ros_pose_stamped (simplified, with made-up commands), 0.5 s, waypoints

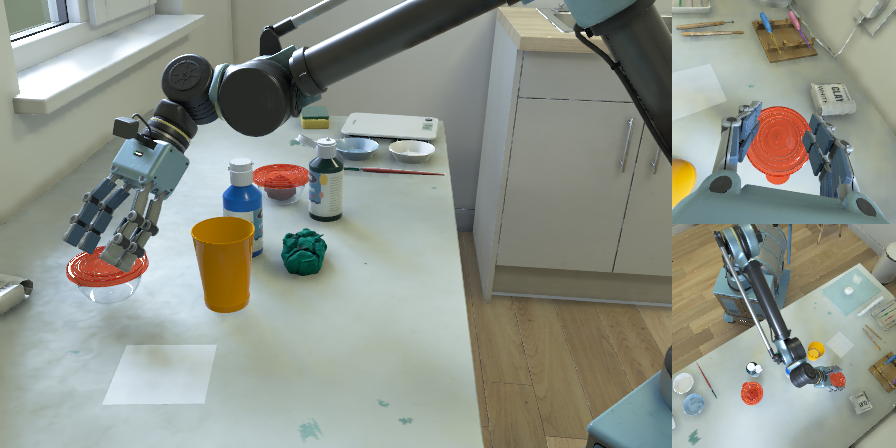R 840 663 77, -17 70 -69, 97 23 0, 70. Camera 11 938 498, 70 -57 -43, -63 -78 2
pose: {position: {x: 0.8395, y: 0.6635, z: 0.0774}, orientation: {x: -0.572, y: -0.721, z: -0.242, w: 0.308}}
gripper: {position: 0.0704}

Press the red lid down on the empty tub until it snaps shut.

pose: {position: {x: 0.8410, y: 0.6616, z: 0.0986}, orientation: {x: -0.570, y: -0.723, z: -0.241, w: 0.308}}
gripper: {position: 0.0942}
